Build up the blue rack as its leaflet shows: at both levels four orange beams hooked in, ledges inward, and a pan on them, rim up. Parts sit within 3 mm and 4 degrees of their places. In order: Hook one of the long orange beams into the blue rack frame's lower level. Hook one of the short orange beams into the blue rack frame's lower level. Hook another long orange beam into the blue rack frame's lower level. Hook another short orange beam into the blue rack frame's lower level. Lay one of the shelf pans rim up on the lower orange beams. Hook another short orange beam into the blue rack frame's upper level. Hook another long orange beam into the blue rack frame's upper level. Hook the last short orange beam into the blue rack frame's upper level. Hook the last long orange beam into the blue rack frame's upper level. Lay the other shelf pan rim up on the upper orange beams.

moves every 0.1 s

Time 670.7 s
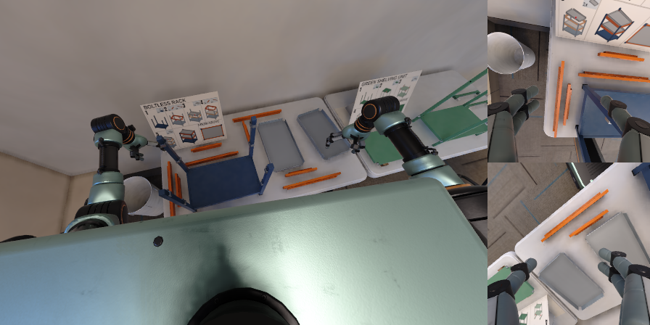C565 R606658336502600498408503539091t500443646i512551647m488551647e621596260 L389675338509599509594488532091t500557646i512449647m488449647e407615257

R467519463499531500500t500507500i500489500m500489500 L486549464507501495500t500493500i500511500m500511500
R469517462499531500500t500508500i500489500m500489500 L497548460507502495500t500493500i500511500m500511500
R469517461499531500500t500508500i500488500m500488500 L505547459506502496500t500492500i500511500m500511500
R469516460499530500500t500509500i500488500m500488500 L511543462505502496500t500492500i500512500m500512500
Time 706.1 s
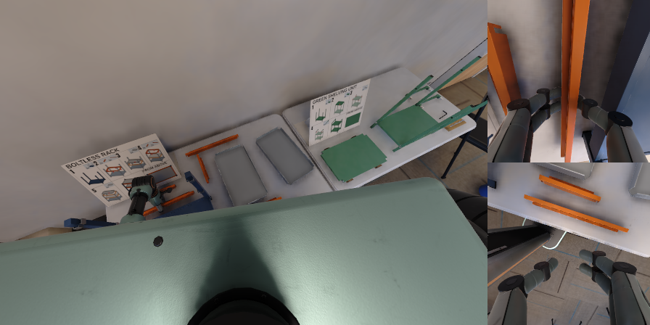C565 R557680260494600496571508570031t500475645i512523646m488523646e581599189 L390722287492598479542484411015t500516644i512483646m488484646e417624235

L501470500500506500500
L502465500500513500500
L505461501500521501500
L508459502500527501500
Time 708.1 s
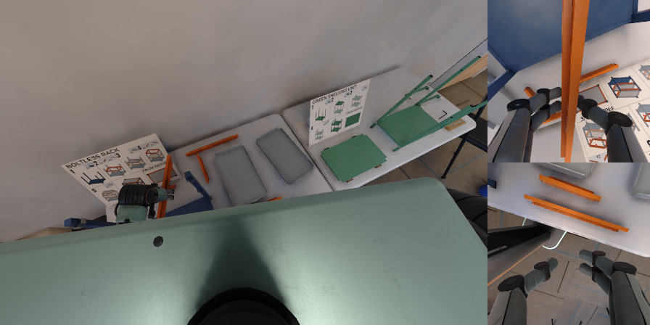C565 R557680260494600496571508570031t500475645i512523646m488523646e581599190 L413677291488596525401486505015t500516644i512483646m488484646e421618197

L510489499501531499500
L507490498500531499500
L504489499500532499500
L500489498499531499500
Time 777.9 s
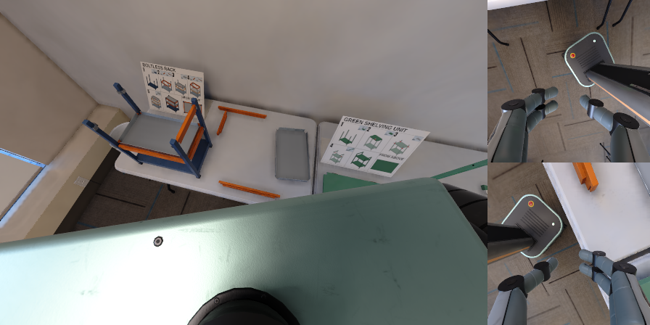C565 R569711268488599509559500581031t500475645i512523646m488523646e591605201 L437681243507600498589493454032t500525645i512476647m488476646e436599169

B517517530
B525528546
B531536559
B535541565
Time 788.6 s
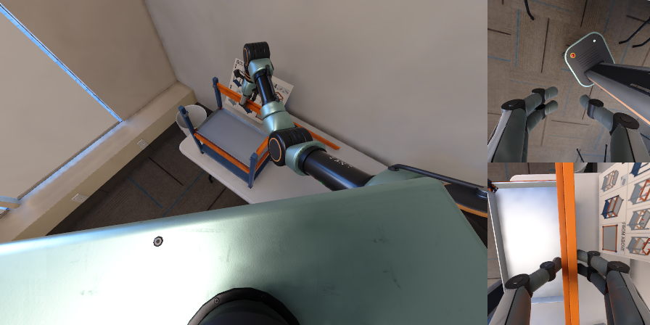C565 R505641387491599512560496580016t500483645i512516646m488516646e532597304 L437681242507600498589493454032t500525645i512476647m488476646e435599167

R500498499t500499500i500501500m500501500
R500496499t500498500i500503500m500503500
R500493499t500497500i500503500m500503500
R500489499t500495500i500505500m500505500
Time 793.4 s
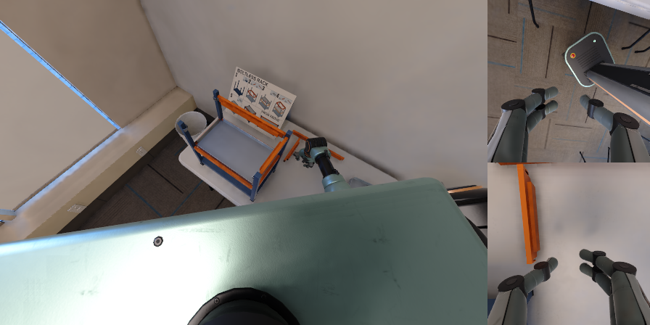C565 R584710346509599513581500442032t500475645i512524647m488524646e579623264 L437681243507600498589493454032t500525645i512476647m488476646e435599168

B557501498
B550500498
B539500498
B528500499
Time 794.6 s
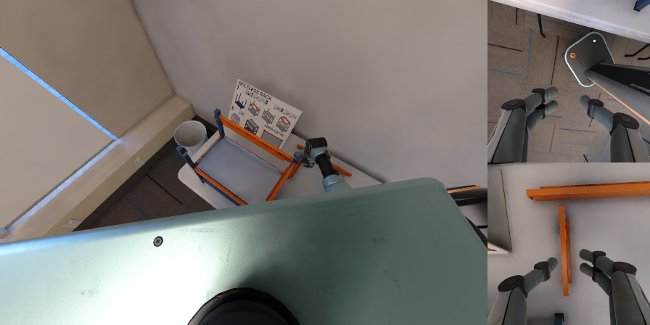C565 R584710345509599513581500442032t500475645i512524647m488524646e579623263 L437681242507600498589493454032t500525645i512476647m488476646e435599167

hold
hold
R499510501
R497522504
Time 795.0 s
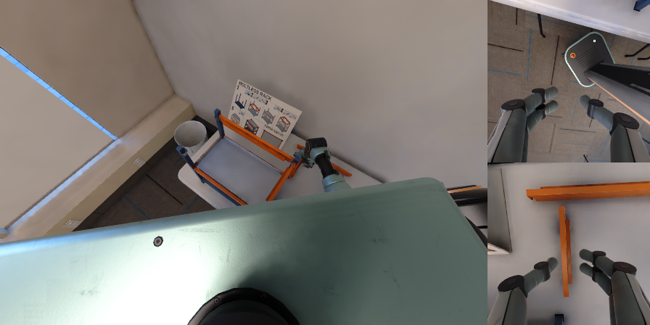C565 R584712346509599513581500442032t500475645i512524647m488524646e578623266 L437681243507600498589493454032t500525645i512476647m488476646e435599168

R496529505
R498530503500501500500
R500525501
R499519499
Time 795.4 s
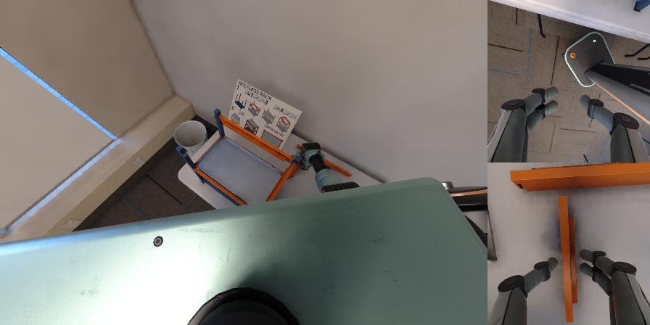C565 R583725347509599512581500441032t500475645i512524647m488524646e573622274 L437681242507600498589493454032t500525645i512476647m488476646e435599167

R500510499
hold
R500499499
hold
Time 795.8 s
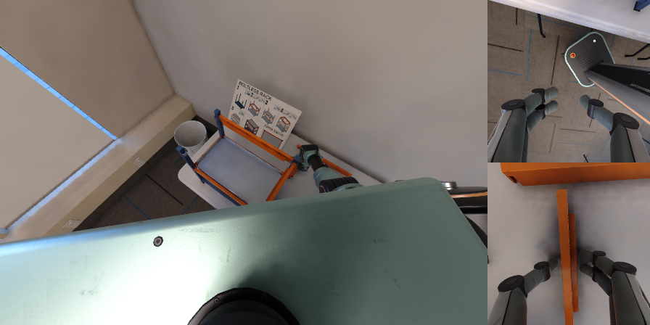C565 R583728347509599513581500441032t500475645i512524647m488524646e572621277 L437681242507600498589493454032t500525645i512476647m488476646e435599168

Rt500503500i500496500m500496500
R501500499t500504500i500495500
R501501498t500504500i500495500m500495500
Rt500504500i500495500m500495500
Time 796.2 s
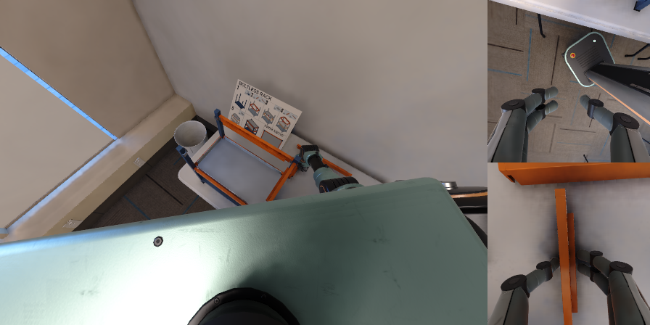C565 R583728347509599513581500441024t500479645i512519647m488520646e572621277 L437681242507600498589493454032t500525645i512476647m488476646e435599168

Rt500504500i500495500
Rt500504500i500495500m500496500
Rt500499500i500495500m500496500
Ri500500499m500495500
Rt500505498i500496498m500497499
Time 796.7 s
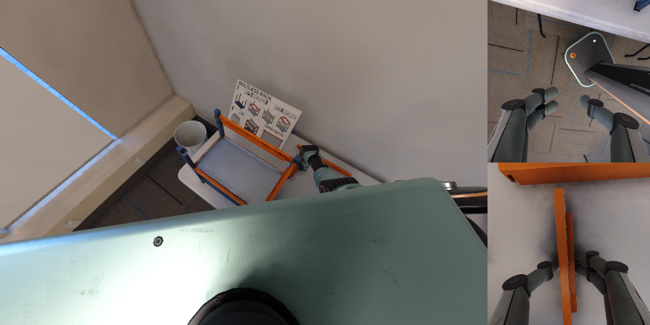C565 R583728347509599513581500441019t500479645i512516647m488515647e572621277 L437681242507600498589493454032t500525645i512476647m488476646e435599168

Rt500517494i500490496m500492497
Rt500525489i500482493m500486494
R500498500t500525488i500480492m500483493
R500496500m500482492
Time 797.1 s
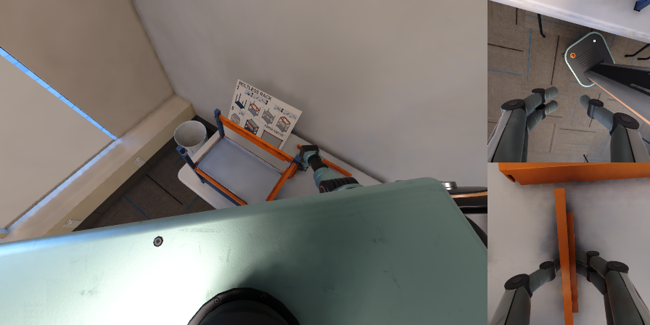C565 R583728347509599513581500441015t500483645i512515646m488515646e572621277 L437681242507600498589493454032t500525645i512476647m488476646e435599168

R501492500
R501488499t500523489
R500482499i500480491
R500476500
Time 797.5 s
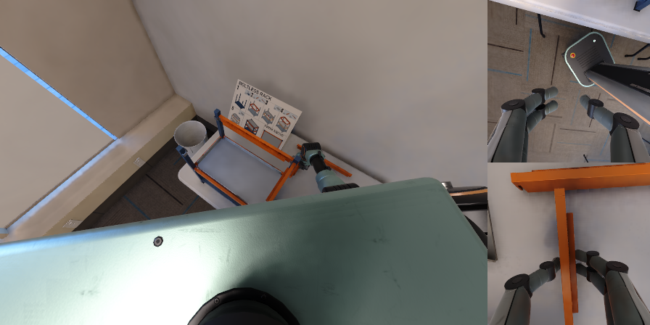C565 R583721347509599513581500441015t500483645i512515646m488515646e574622272 L437680242507600498589493454032t500525645i512476647m488476646e435599168

R499471503
R498466509
R497456516501501500500
R496448521
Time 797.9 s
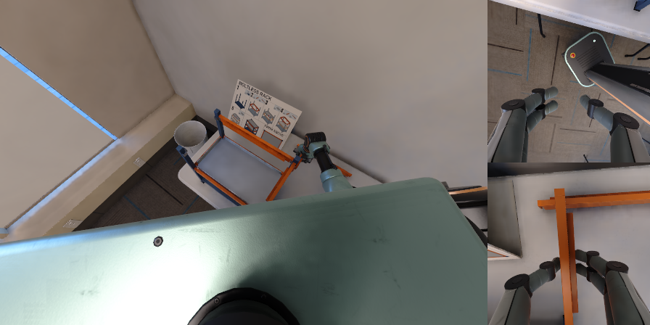C565 R582705352509599514580501440015t500483645i512515646m488515646e577623268 L437681242507600498589493454032t500525645i512476647m488476646e435599168

R495444524501501500500
R494445525
R493444526500501500500
R491444527500502500500
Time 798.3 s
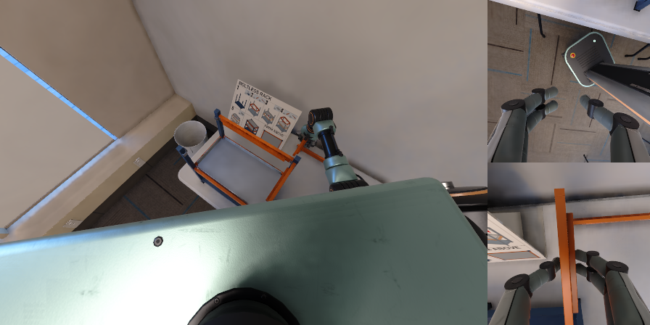C565 R579680363510598514579501439015t500483645i512515646m488515646e579620274 L437681242507600498589493454032t500525645i512476647m488476646e435599168

R489447526
R487446527501501500500
R484449527
R481449529501500500500
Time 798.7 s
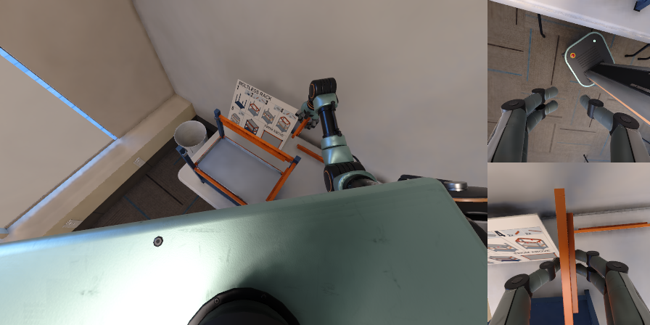C565 R573658376510598515578502438015t500483645i512515646m488515646e574615287 L437680242507600498589493454032t500525645i512476647m488476646e435599168

R477452529501500500500
R475453529
R472452529502500500500
R472454527502500500500
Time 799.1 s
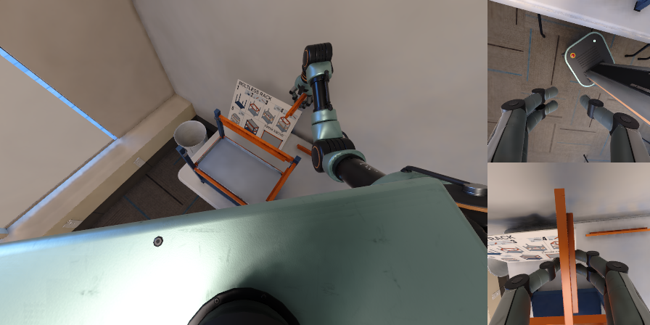C565 R562638389510598517578503438015t500483645i512515646m488515646e564606301 L437681242507600498589493454032t500525645i512476647m488476646e435599167

R471455527502500500500
R469455528502500500500
R470459525502500500500
R472463522502500501500
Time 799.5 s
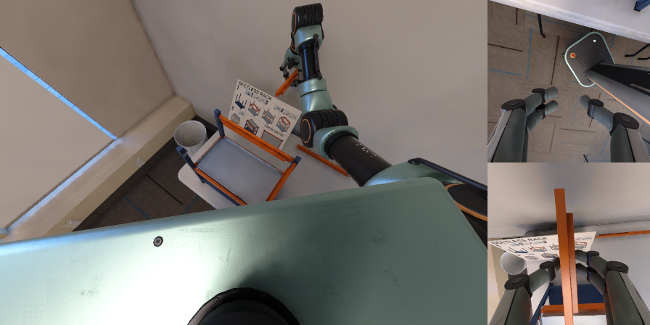C565 R549619401510598519578505438015t500483645i512515646m488515646e553591314 L437681242507600498589493454032t500525645i512476647m488476646e435599167

R478472517
R485481511501500500500
R493490505
hold
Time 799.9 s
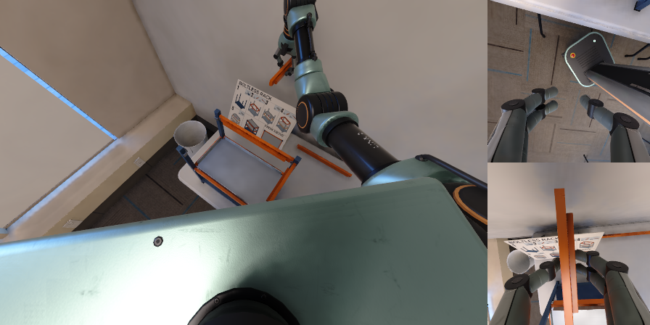C565 R543613406509598520578505438015t500483645i512515646m488515646e548581319 L437681242507600498589493454032t500525645i512476647m488476646e436599167

hold
hold
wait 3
R501498498
hold
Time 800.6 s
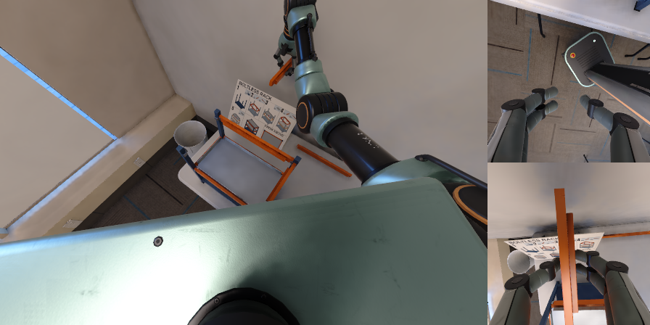C565 R544613406509597520578505438015t500483645i512515646m488515646e548581319 L437681242507600498589493454032t500525645i512476647m488476646e435599167

hold
hold
B499502500
B497509500
B493518500
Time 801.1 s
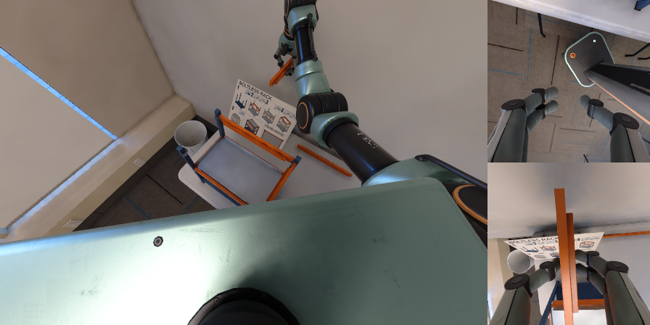C565 R543613405509598520578506438015t500483645i512515646m488515646e547581318 L436680242507600498589493454032t500525645i512476647m488476646e434599166

B488527500
B485536500
B482545501
R496497496 B479551501
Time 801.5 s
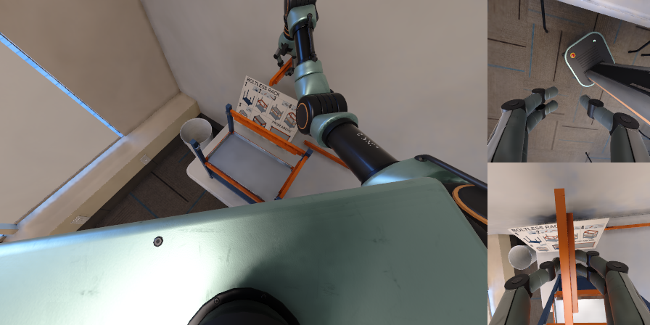C565 R543613405509598520578506438015t500483645i512515646m488515646e547582318 L436680242507600498589493454032t500525645i512476647m488476646e434598166

B477555500
B476559500
B475560501
B474563501
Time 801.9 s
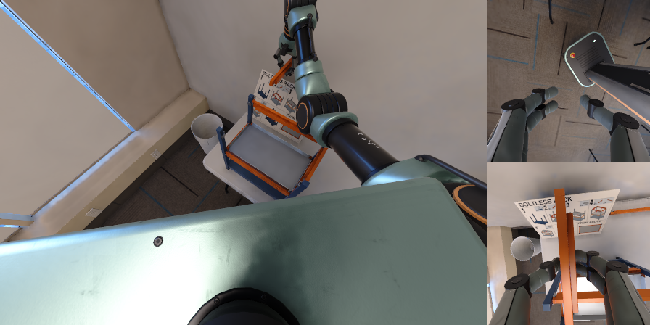C565 R543613405509598520578505438015t500483645i512515646m488515646e548581318 L437680242507600498589493454032t500525645i512476647m488476646e435599167

B475561500
B475560500
B477555500
B479551501
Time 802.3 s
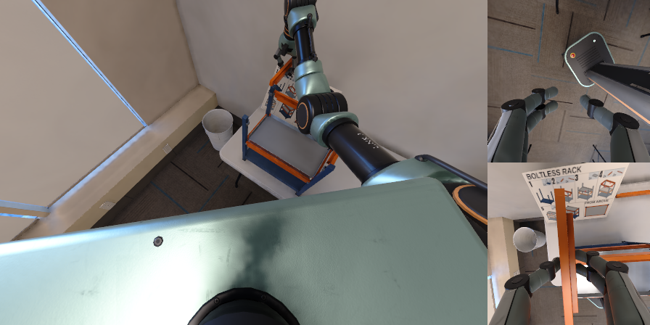C565 R544613406509597520578505438015t500483645i512515646m488515646e549581319 L437681242508600498588492454032t500525645i512476647m488476646e436599168

B482543501
B485537500
B488529500
B492521500
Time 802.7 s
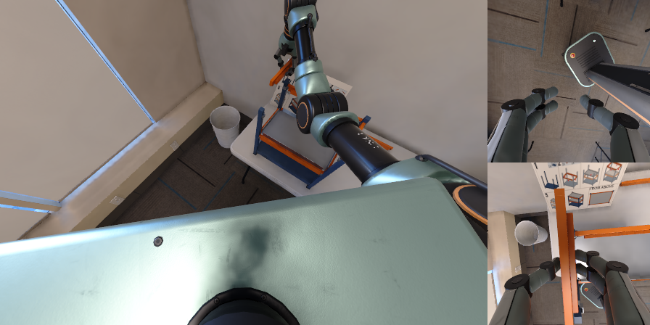C565 R544613406510597520578505438015t500483645i512515646m488515646e549581319 L437681242508600498589492454032t500525645i512476647m488476646e436599168

B496510500
hold
Rt500522490i500479491m500481492
hold
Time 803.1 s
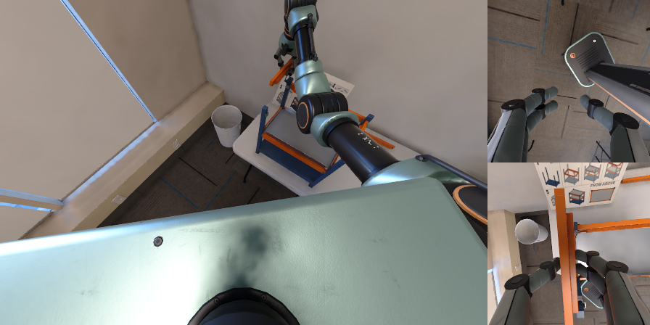C565 R544613406509597520578505438015t500483645i512515646m488515646e549581319 L437681242507600498589492454032t500525645i512476647m488476646e436599167

hold
hold
hold
hold
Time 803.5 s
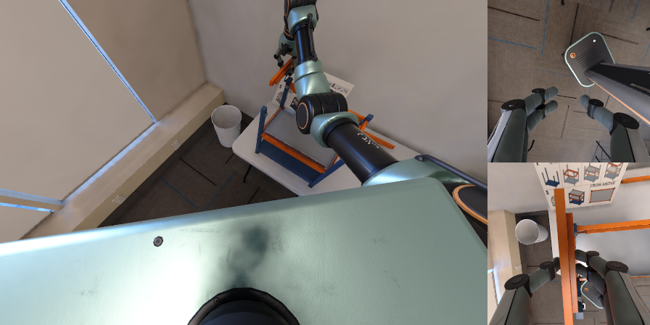C565 R544613405509597520578505438015t500483645i512515646m488515646e549581319 L437681242507600498589493454032t500525645i512476647m488476646e435599167

hold
hold
hold
R492507498498498499500
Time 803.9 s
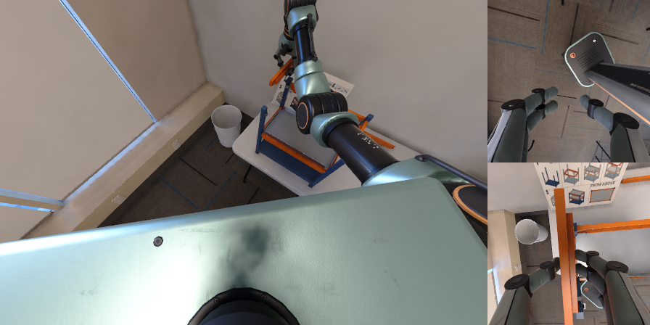C565 R543613405509598520578505438015t500483645i512515646m488515646e548581319 L437680242507600498589493454032t500525645i512476647m488476646e435599167

R483516496495497498500
R475524495494495497500
R472529495494494496500
R478525495495494497500
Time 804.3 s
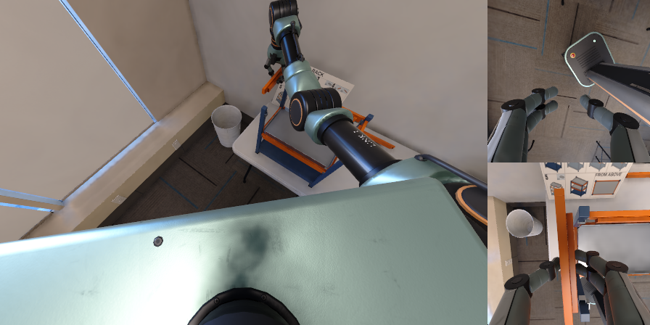C565 R534623404512598513582497443015t500483645i512515646m488515646e542578319 L437681242507600498589493454032t500525645i512476647m488476646e435599167

R486518495497495498500
R498511493499496499500
R508507491
R512506491500498500500
